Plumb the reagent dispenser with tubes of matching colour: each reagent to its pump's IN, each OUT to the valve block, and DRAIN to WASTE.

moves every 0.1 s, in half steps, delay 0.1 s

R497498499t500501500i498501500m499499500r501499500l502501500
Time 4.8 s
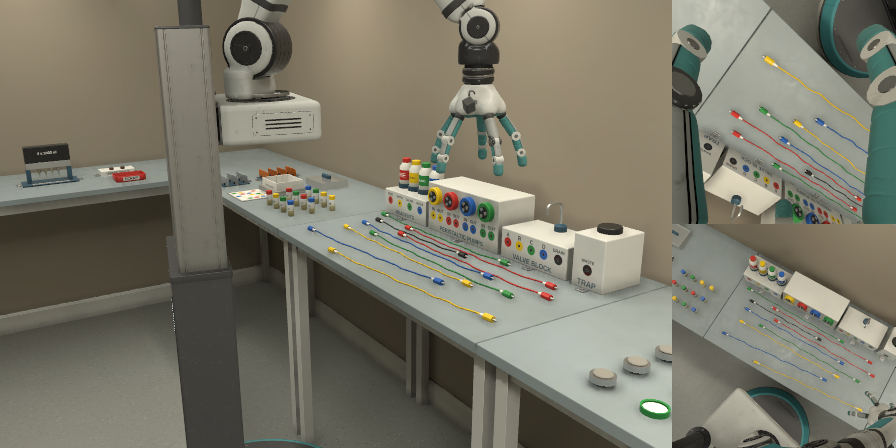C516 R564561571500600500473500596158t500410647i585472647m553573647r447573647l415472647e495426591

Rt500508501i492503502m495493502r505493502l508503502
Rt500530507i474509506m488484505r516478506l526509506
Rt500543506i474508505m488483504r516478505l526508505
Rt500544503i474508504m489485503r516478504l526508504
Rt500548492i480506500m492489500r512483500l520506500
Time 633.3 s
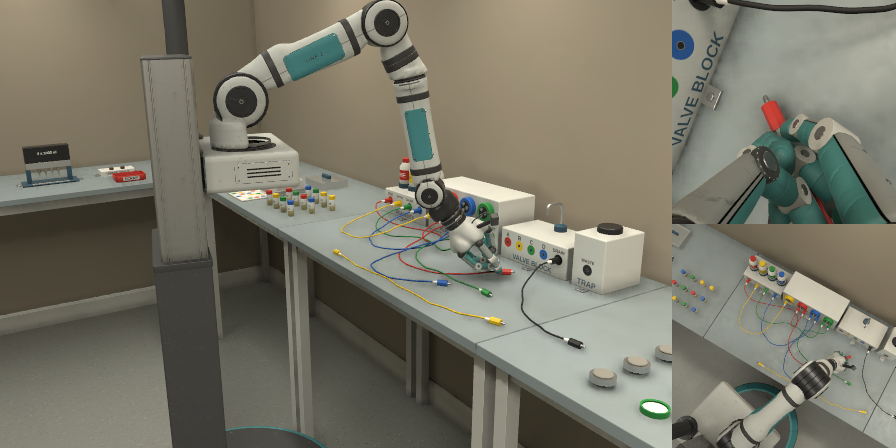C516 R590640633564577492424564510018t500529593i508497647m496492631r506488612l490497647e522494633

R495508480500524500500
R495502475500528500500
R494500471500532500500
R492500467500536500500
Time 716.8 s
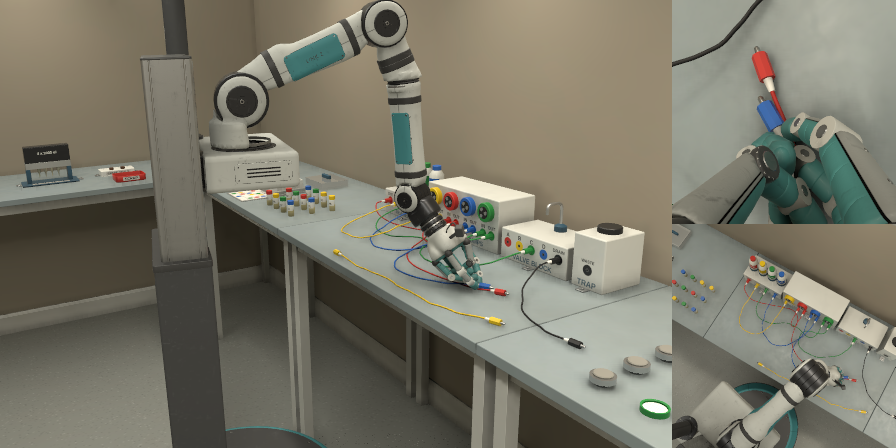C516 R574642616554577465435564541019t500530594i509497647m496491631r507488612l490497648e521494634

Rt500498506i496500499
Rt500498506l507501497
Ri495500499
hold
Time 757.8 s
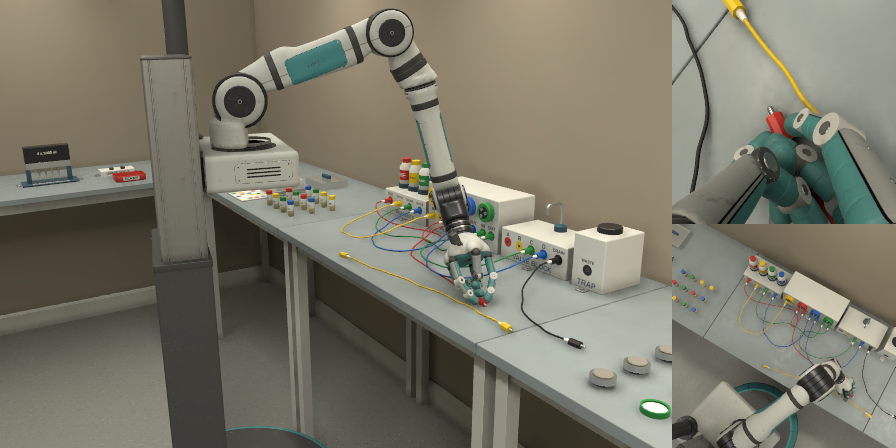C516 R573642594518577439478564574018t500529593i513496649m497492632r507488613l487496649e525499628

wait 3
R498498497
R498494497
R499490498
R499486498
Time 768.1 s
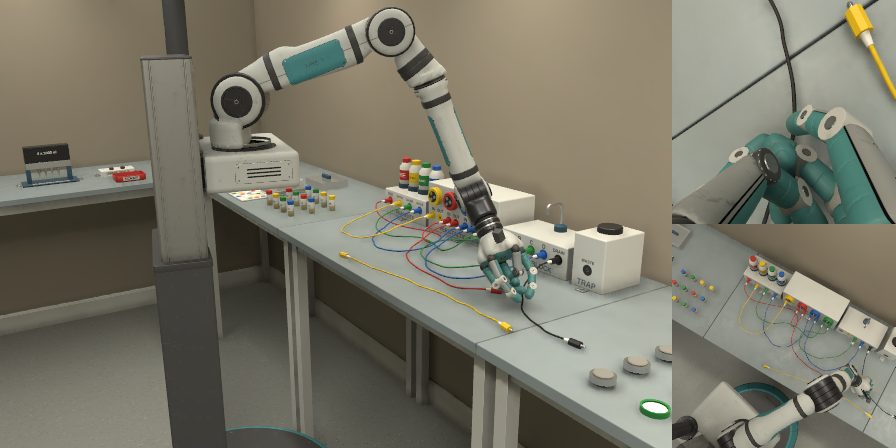C516 R593637584533577445460564566019t500531593i516495647m497492632r507489611l484495647e525498619

R499528503
R491528505
R481516507
R468506512
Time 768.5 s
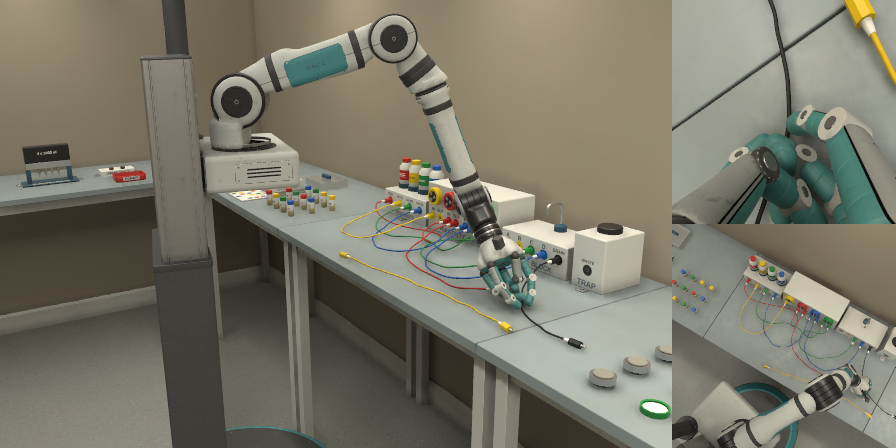C516 R592642585533577445460564566019t500530594i516495647m497492632r507488611l484495647e526502619

R458500516
R455500518i500500499
R456500517
R456498517i500500499l501500499
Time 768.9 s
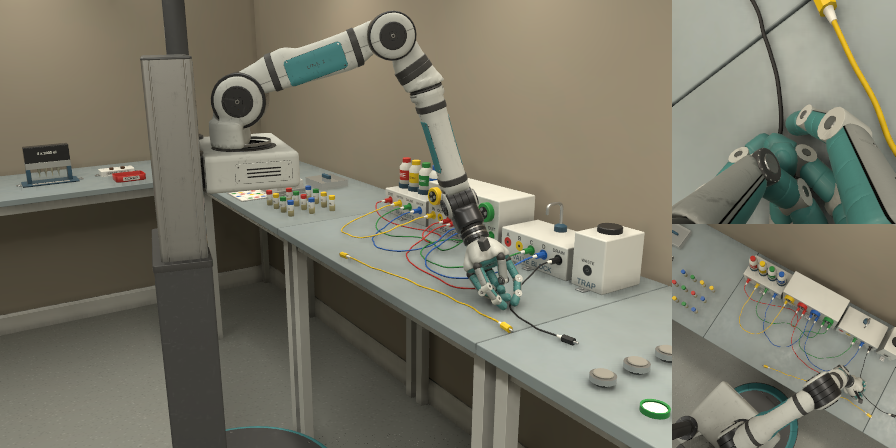C516 R583642589533577445460564566019t500531593i515495646m497492632r507489611l484495647e525499622

R456498517
R462498514
R471496510i500500501
R488486503
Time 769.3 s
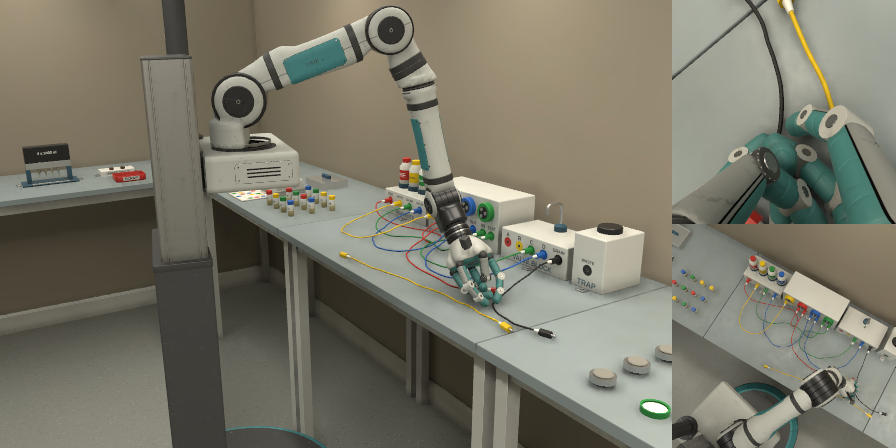C516 R575642592533577445460564566019t500531594i515495646m497492632r507488611l485495646e524497624

R503474498
R507466496
R504468495
R501480497l500500501
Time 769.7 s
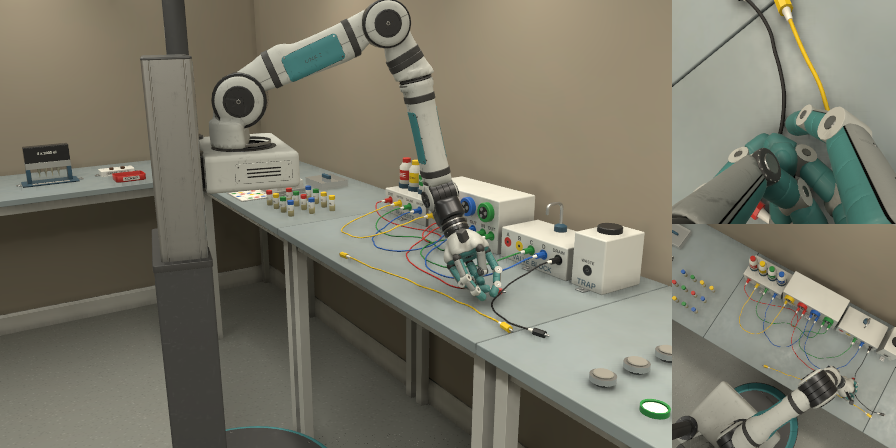C516 R576637592533577445460564566019t500531593i515495647m497492632r507488611l485495646e522492624

hold
hold
hold
R497480499499494498500
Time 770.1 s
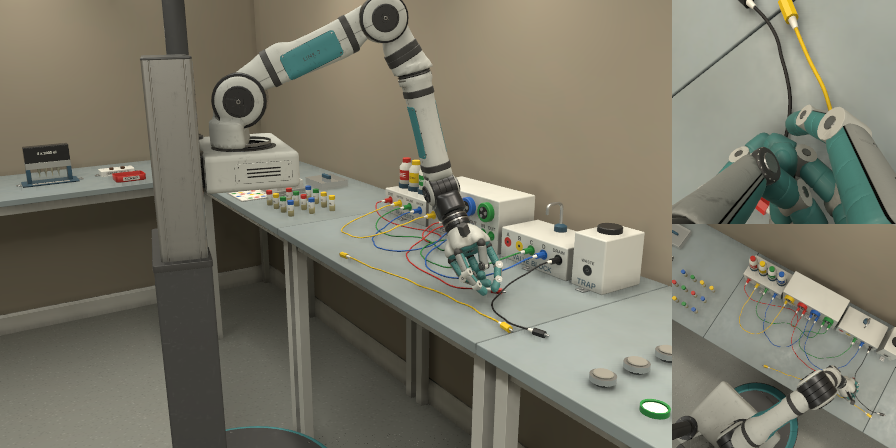C516 R576635591533577445460564565019t500531594i515495647m497492632r507488611l485495647e522491624

R494462506498486497500
R487460529498474497500
R480472556497462499500
R475484580498452501500
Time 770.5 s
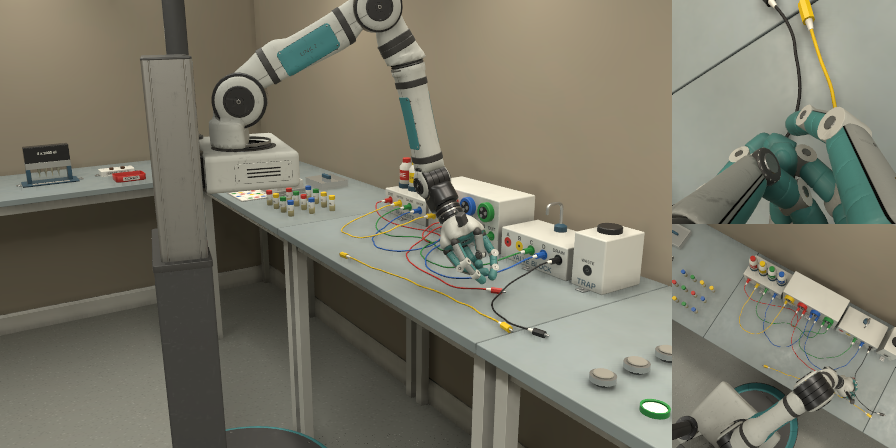C516 R574629598543575451450566556019t500531593i515495647m497492632r507488611l485495647e517484626

R475498587499450503500
R489516567501458502500
R503532540504466502500
R511534514504478502500
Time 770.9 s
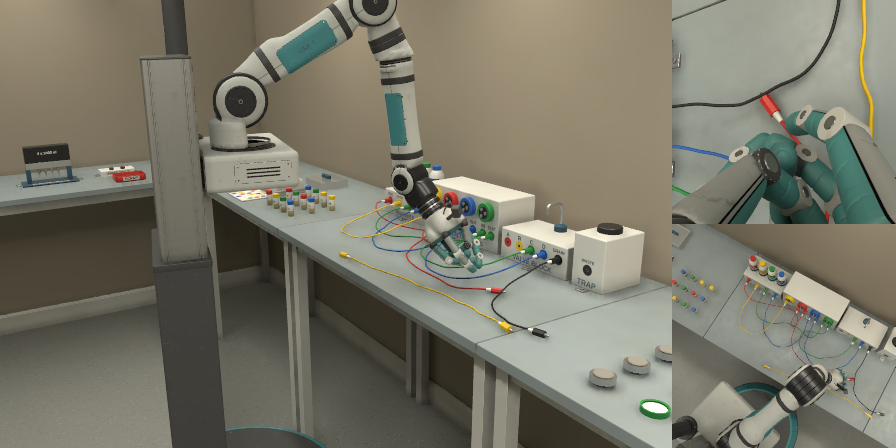C516 R573633613556577468433564537019t500531593i515495647m497492632r507488611l485495647e517484631

R512528497503488501500
R508514493
hold
R499498498
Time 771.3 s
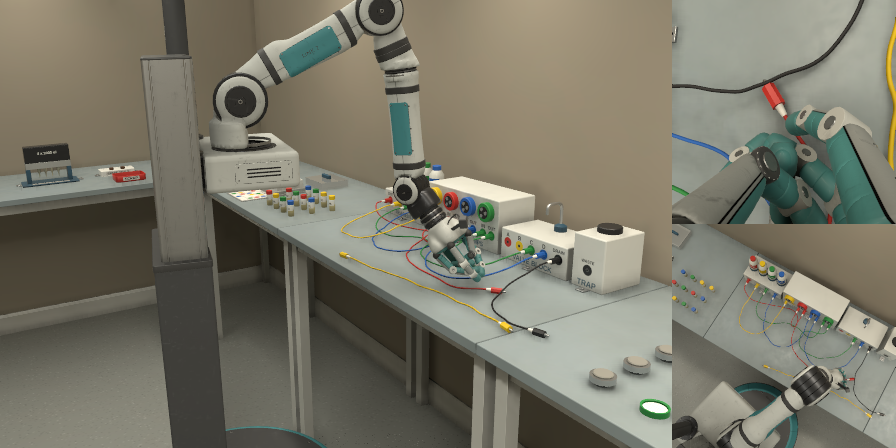C516 R574635613557577470432564535019t500531593i515495647m497492632r507488611l485495647e519487629

hold
R501500497t500497505r503498495
R508504493502498499500r503498494
R514510489502496499500t500497506
R520518486500494500500r503498495
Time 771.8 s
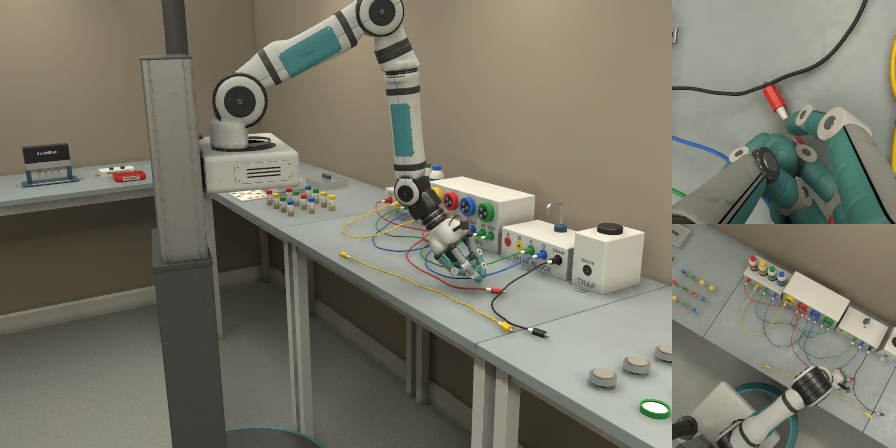C516 R576637612557577471432564535018t500530592i515495647m497492632r507488612l485495647e520489627

R521522485500494500500
R514522489t500498507
R509516495
R502508499
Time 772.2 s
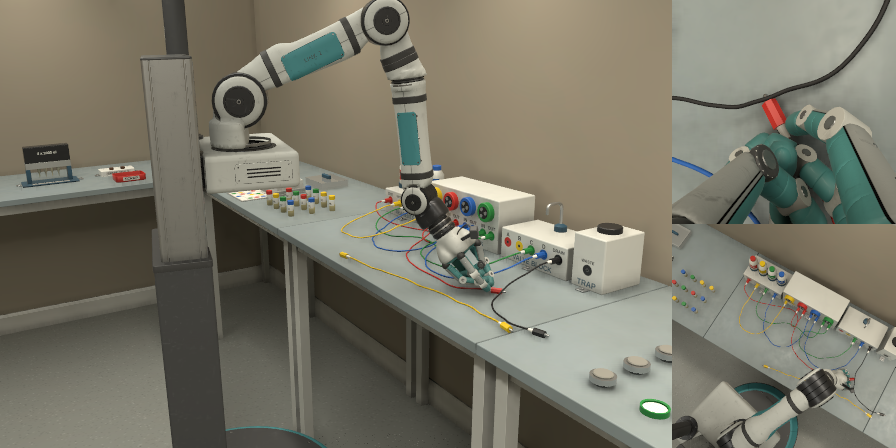C516 R580642610558577473431564533018t500530594i515495647m497492632r507488612l485495647e523493625

Rt500498506
Rt500498505
Rt500497504
Ri497501500l503501500
Rt500498505
hold
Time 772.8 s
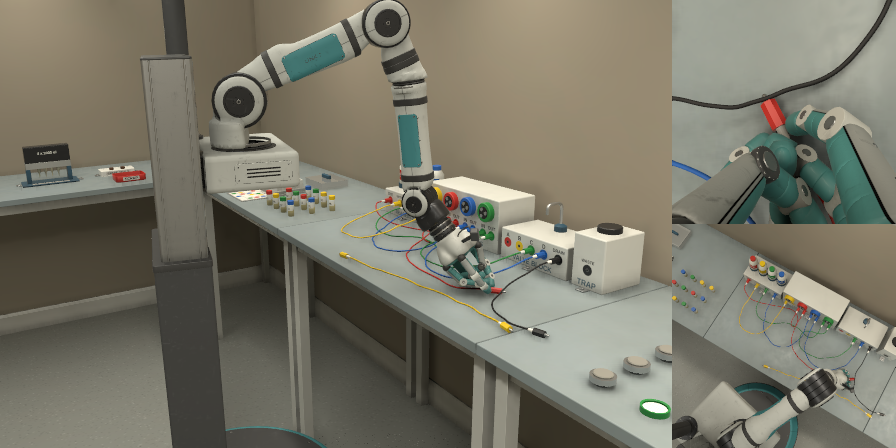C516 R580642610558577473431564533018t500529592i514495647m497492632r507488612l486495647e523494625

Rt500499507i497501500l503501500
Ri497501500l503501500
Rt500499507
Rt500498506i497501499l503501499
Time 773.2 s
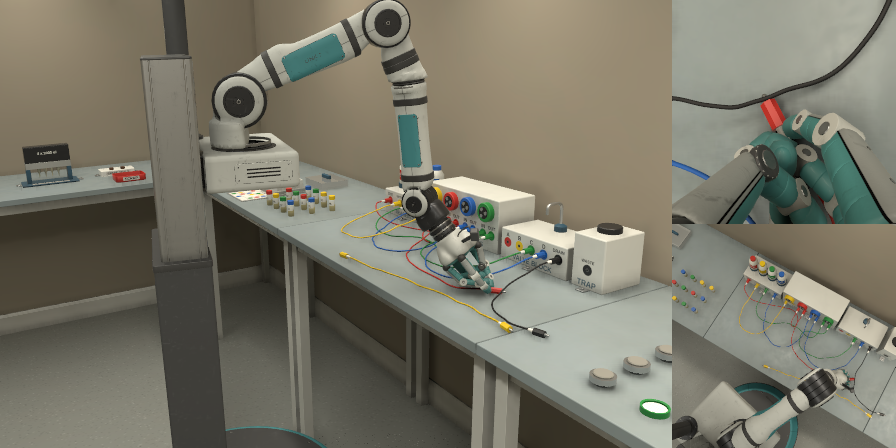C516 R580642610558577473431564533018t500530594i511496647m497492632r507488612l489496648e523494625

Ri497501499l503501499
Rt500497504l503501499
Rr503498494
Ri497501499l503501499
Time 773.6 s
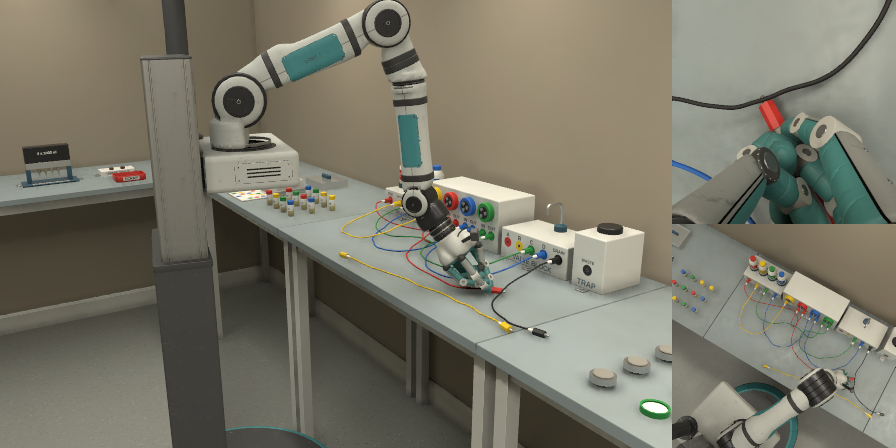C516 R580642610558577473431564533018t500529592i509497647m497492632r507488613l490497647e523494625

hold
hold
R497498499t500498506l504500499
R493498500i497501499l505500498
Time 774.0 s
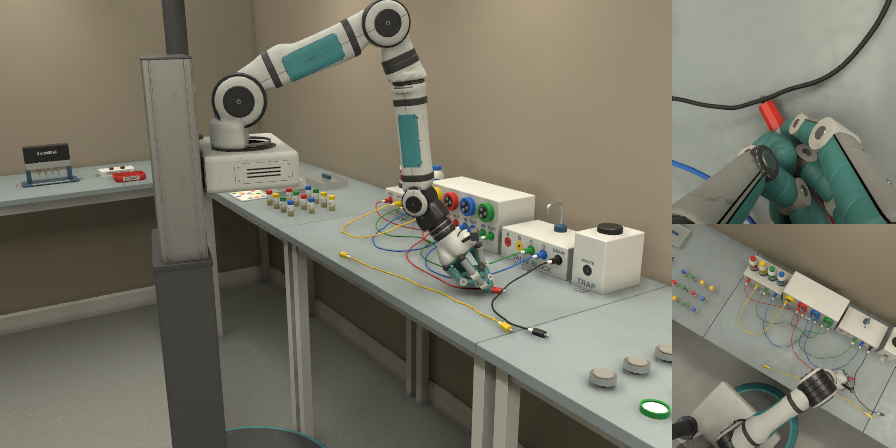C516 R579642610558577473431564533018t500529593i509497647m498492632r507488612l490497648e523494625

R489498502t500499507l506500498
R489498504
R487496505
R486494504
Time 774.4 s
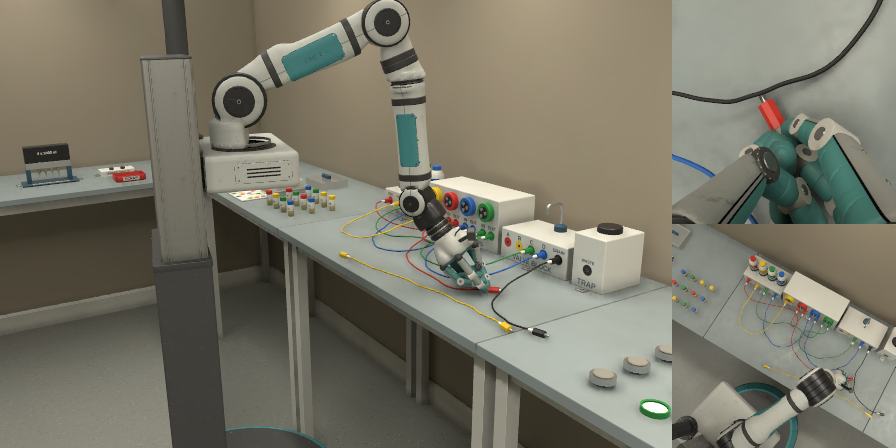C516 R577641611558577473431564533018t500530594i509498648m498492632r507489613l491497648e522493626

R490492503
R494488501
R497486499
R497486499
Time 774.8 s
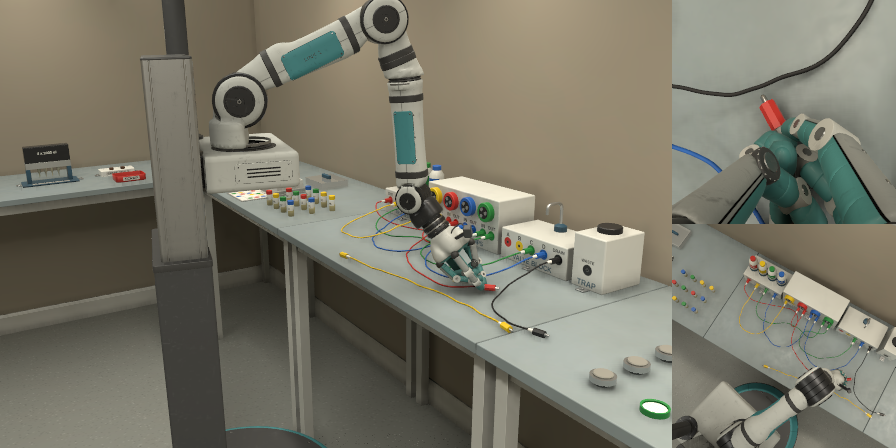C516 R576639611558577473431564533018t500530595i509498648m498492632r507489613l491497648e521491626

hold
hold
R499498498
hold
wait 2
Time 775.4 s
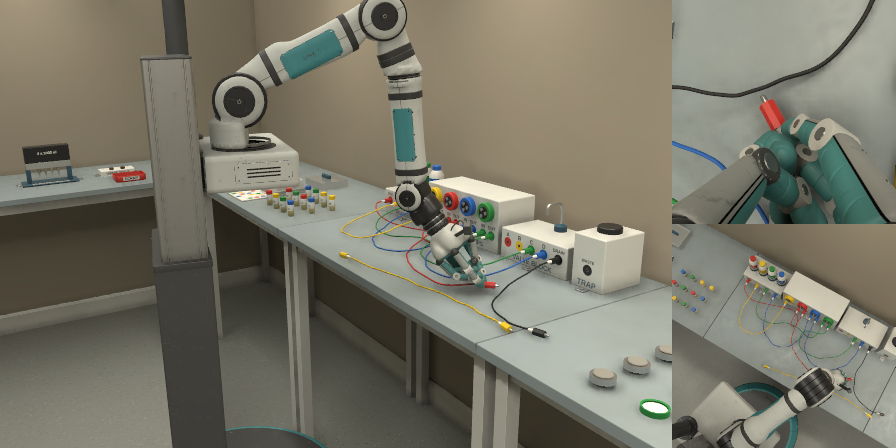C516 R576639611558577473431564533018t500530594i509498648m498492632r507489613l491497648e521490626

R498498492500504500500
R497498483499512498500
R498498473499522498500
R498498466500528500500
R504498460500528500500
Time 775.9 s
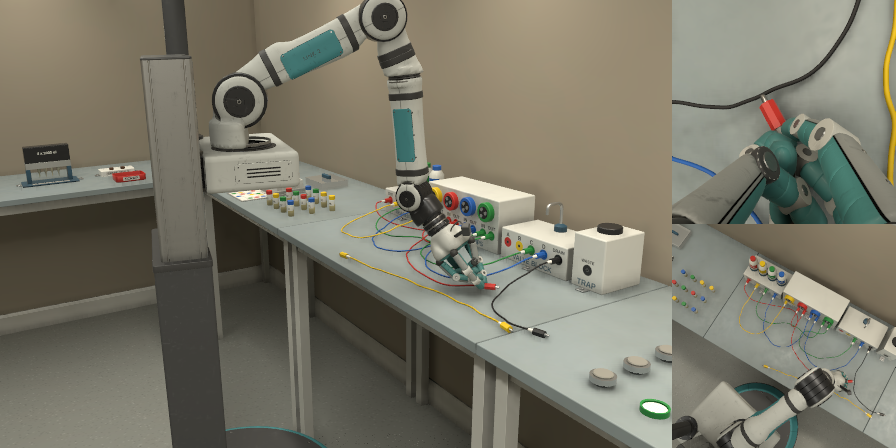C516 R575639607555576466435565540018t500530595i509498648m498492632r507489613l491497648e521491626

R510498462500522500500
R513500467500514500500
R515498475500508500500
R510498485
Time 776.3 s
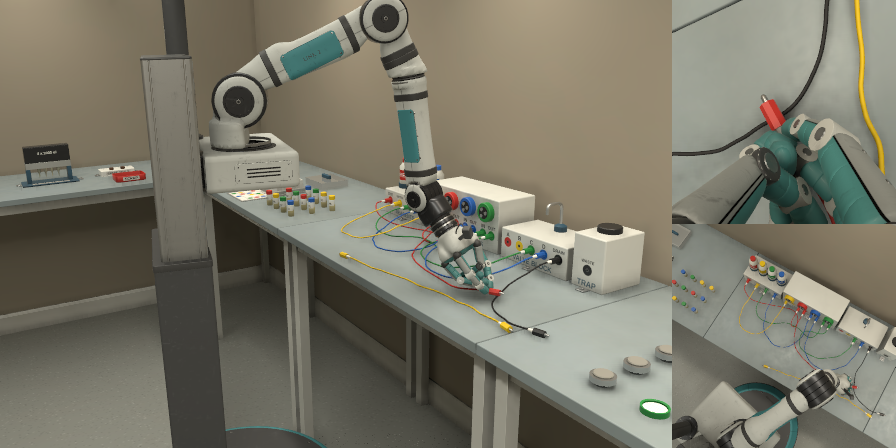C516 R578639599549577459441564549018t500530594i509498648m498492632r507489613l491497648e522492623

R504498495
hold
hold
R498502501
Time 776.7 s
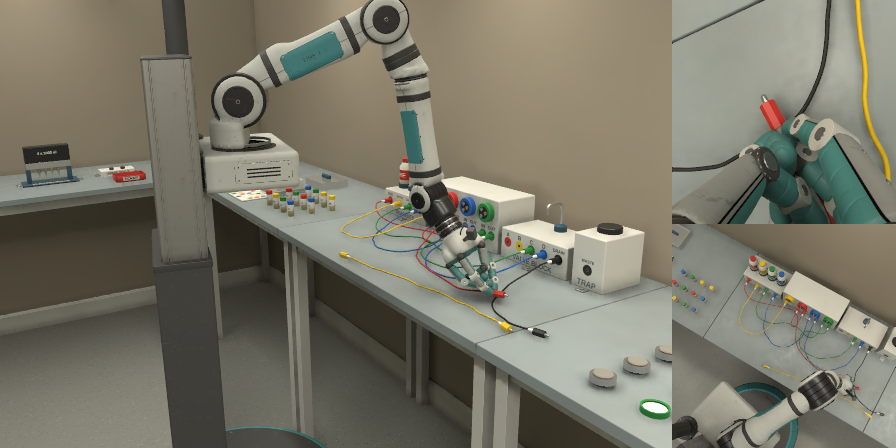C516 R579639598549577459442564549018t500530595i509498648m498492632r507489613l491497648e522492623

R497506502
R496508500
R497506499
hold
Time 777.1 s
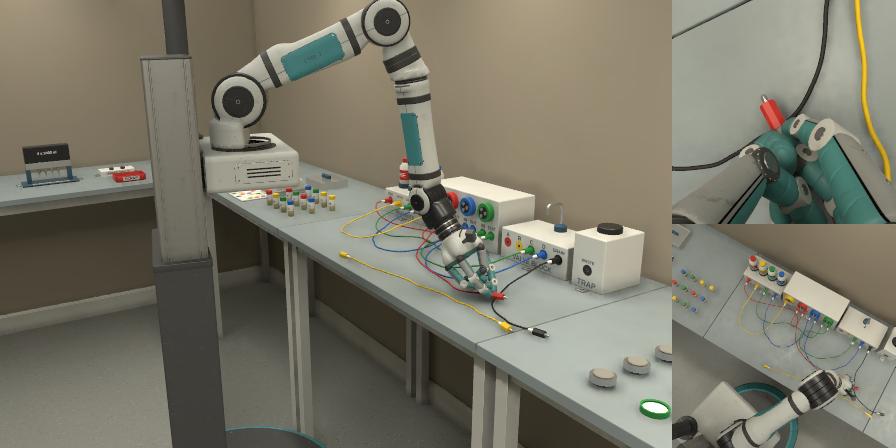C516 R578640599549576459441564549018t500530594i509498648m498492632r507489613l491497648e523494623

hold
hold
Rt500497504i503499500l497499500
hold
Rt500498505
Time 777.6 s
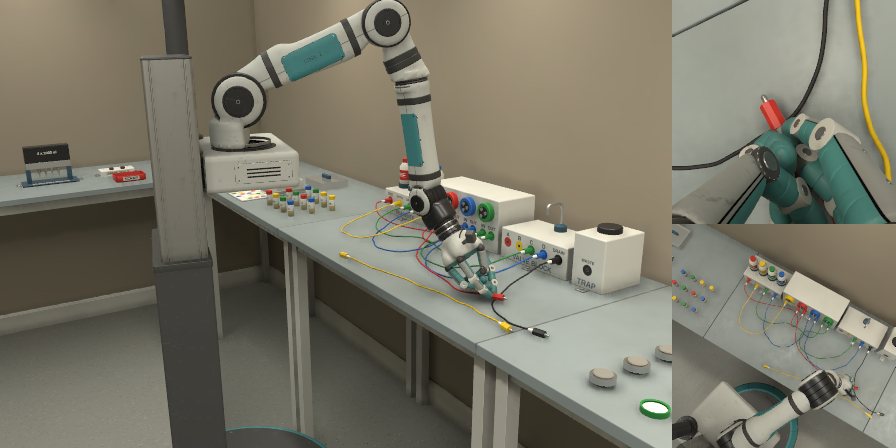C516 R578640599549576459442564549018t500530594i511497647m498492632r507488613l490497648e523494623

Ri502499500l498499500
Rt500499506l498499500
Ri502499500l497499500
Rt500497504
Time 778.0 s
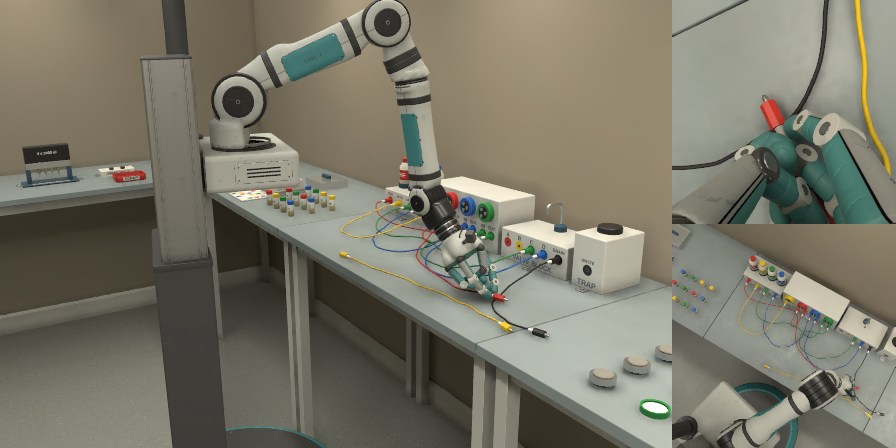C516 R578640599549576459442564549018t500530594i513496647m498492632r507489613l487496648e523494623

Rt500497504i501499500
Ri500499499r503498494l500500499
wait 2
Rt500499506
R499500498t500499507r503498493
R500504500
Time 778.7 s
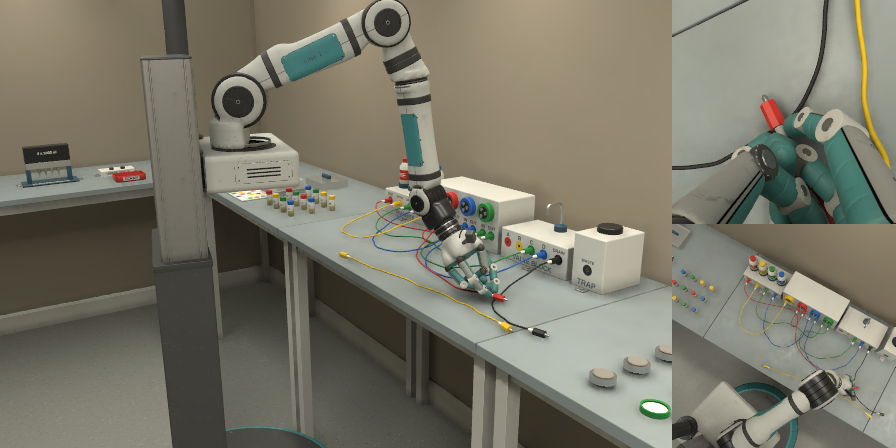C516 R578640599549576459442564549018t500530594i513495646m498492632r507488612l487496647e523494623

R502508499
hold
Rt500498505
Rt500497504
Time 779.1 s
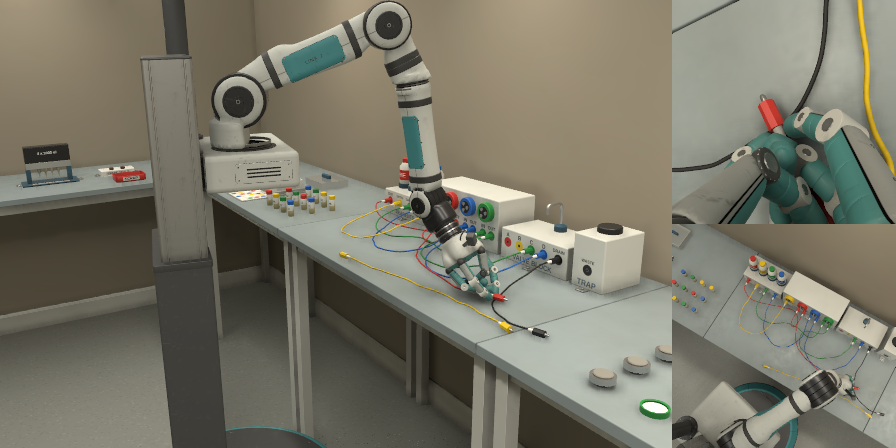C516 R579642599549576459442564549018t500529593i513495646m497492632r507489613l487496647e523495623

hold
Rt500498505i497501500l504501500
hold
Rt500499506
Rt500498506i497501499l503501499
Rt500498506i497501499l503501499
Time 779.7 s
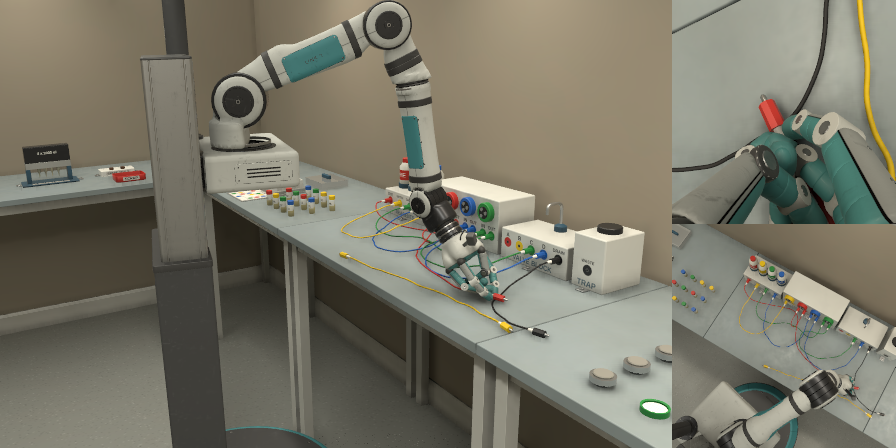C516 R579642599549576459442564549018t500530594i511496647m498492632r507488612l489496647e523495623

Ri497502500
Ri497502499l504501499
Rt500498504i497502499
Ri496501499l504500499
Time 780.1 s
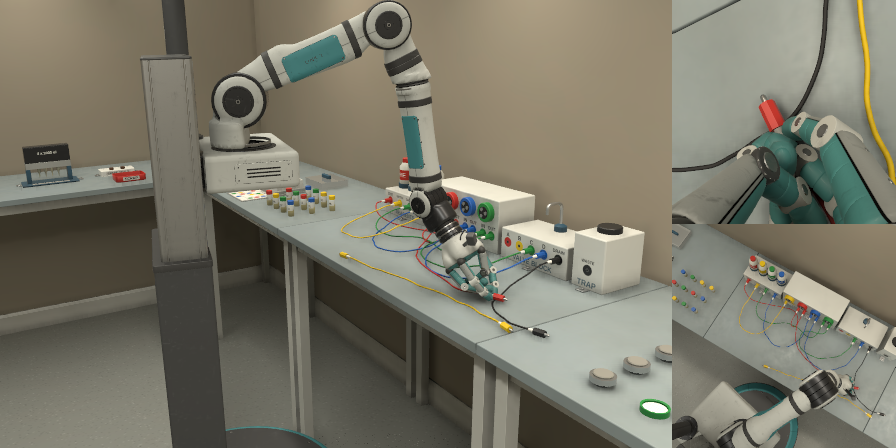C516 R579642599549576459442564549018t500530593i510498647m498492632r507489613l490497647e523495623

Ri496500500l505500499
Ri496499499l505500498
hold
hold
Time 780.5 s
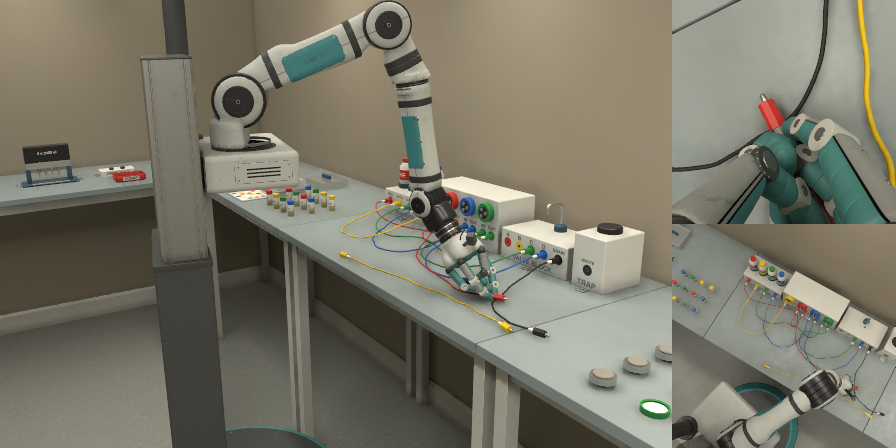C516 R579642599549576459442564549018t500529593i510497648m498492632r507489612l491497648e523495623

hold
hold
hold
R499494498
R500492500
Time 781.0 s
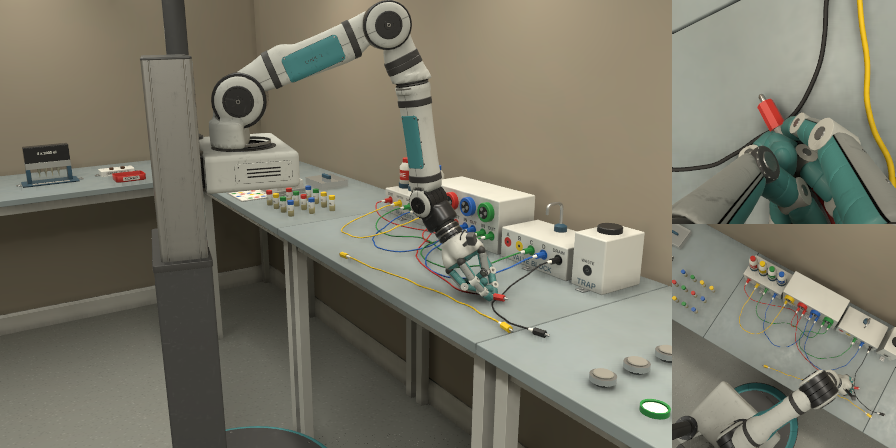C516 R579641599549576459442564549018t500529592i510497648m498492632r507489612l491497648e523495623

R498490501
R497488499
R499480498
R499476498
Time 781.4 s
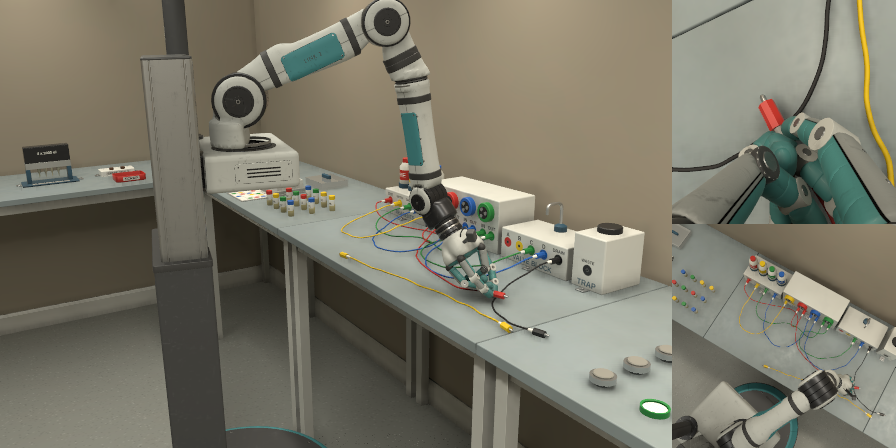C516 R579639599549576459442564549018t500529593i510497648m498492632r507489612l491497648e522492623

R497482499
hold
hold
hold
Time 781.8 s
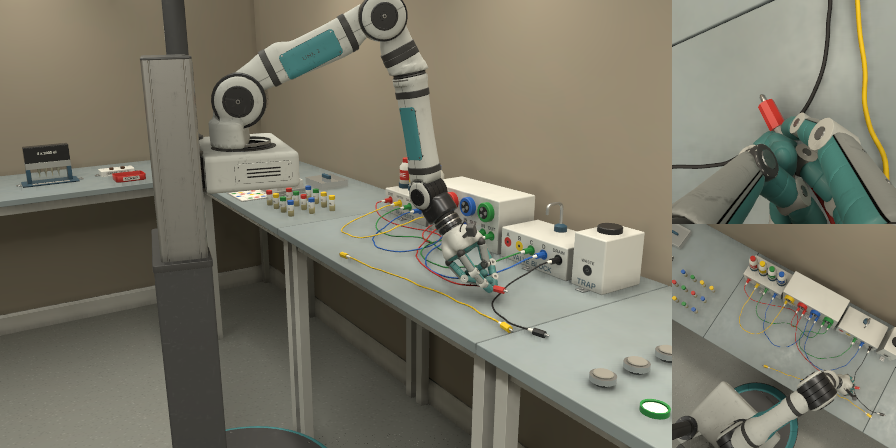C516 R579637599549577459441564549018t500529594i510497648m498492632r507488612l491497648e521490623

R500488500499498505500
R501476506498496513500
R502472522500488519500
R503478540503482524500
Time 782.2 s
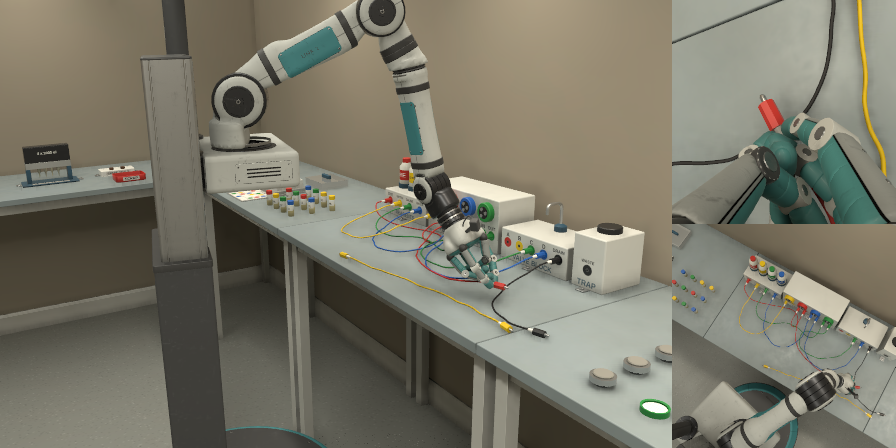C516 R579633601545580460434560546018t500529593i510497648m498492632r507489612l491497648e519486624

R506484552506476526500
R506488557510474524500
R505492560514470520500
R505494560516468516500
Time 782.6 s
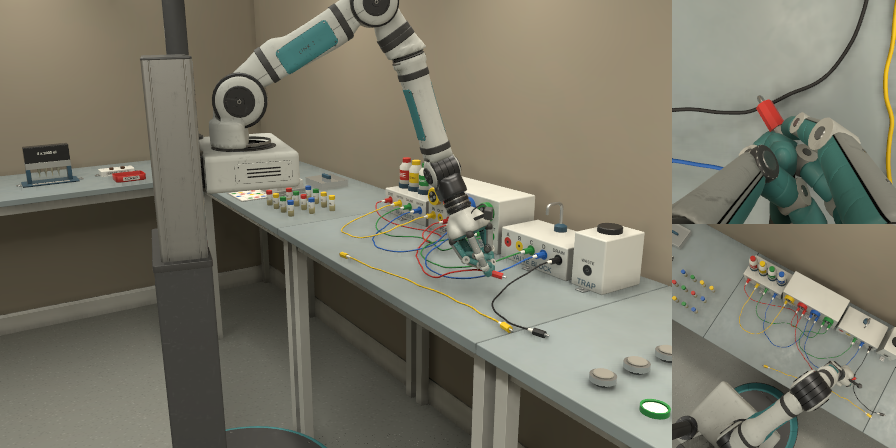C516 R580631613536589473418544536018t500529593i510497648m498492632r507489612l491497648e516482626

R505494560516466511500
R505494560517466506500
R503494559518466503500
R503496559520464502500
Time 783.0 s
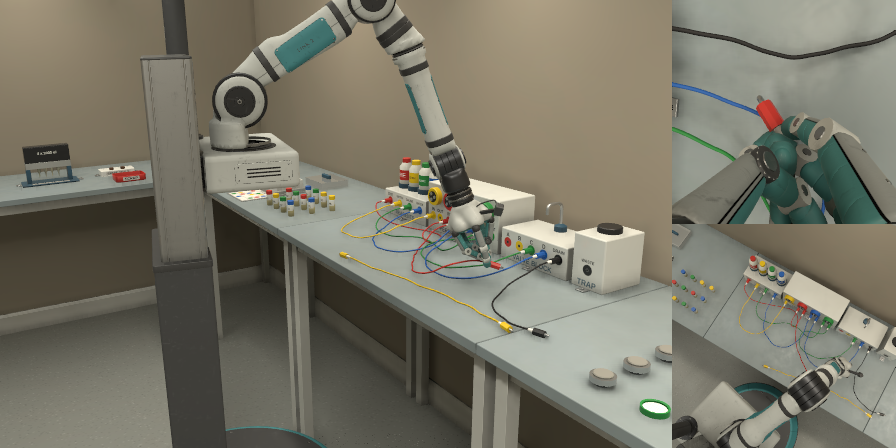C516 R582630627535593493409536519018t500529592i510497648m498492632r507489612l491497648e515480627

R504496561519464500500
R504496558518466499500
R504496558519466496500
R504496558519466493500
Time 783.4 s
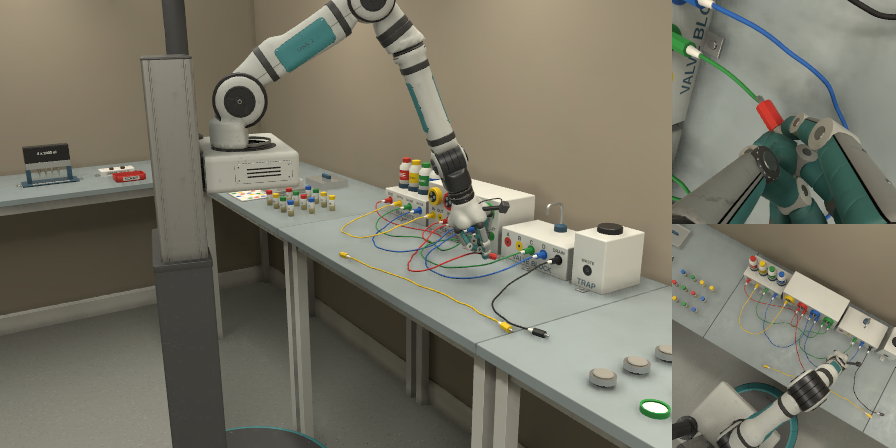C516 R583630643535592517407536497018t500529593i510497648m498492632r507489612l491497648e515481627

R504498558517468490500
R508500556517468485500
R516504551516470479500
R525506541513474476500
